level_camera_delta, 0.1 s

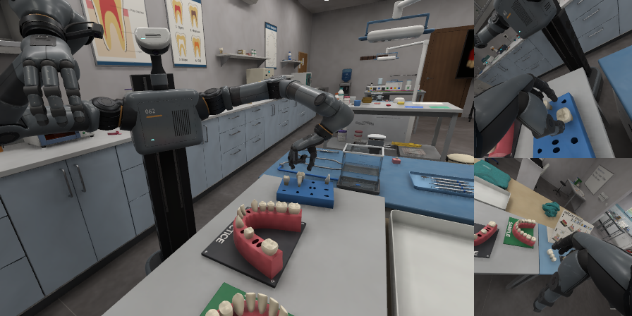R -301 45 413, 0 100 0, 49 0 -87, 96, tips 17 -13 122, 29 106 123, 6 107 125, -18 107 121. L 222 318 769, -2 100 1, 98 2 -17, 25, tips 17 -18 124, 26 -75 125, 6 -44 75, -13 -40 66. Base. Camera 410, -2 33 94, 100 5 0

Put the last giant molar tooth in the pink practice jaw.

R500500500 L500502500500500500499t500500500i500500500m500500500r500500500 B500500500
